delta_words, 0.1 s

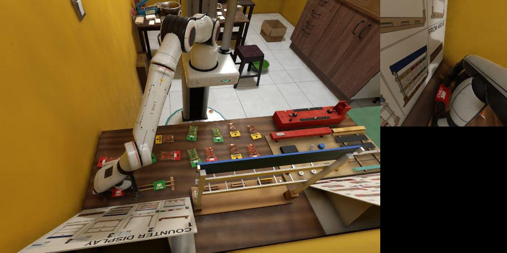R -295 735 215, -2 100 0, -98 -2 -18, 25, tips 23 33 155, 24 97 156, 9 62 102, -14 57 90, -30 56 82. Base. Camera 743, 1 79 61, 100 -1 0

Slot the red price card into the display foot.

R up 5 tipaway 0 close 15t501503498i501496499m500500497r500501497l501501497
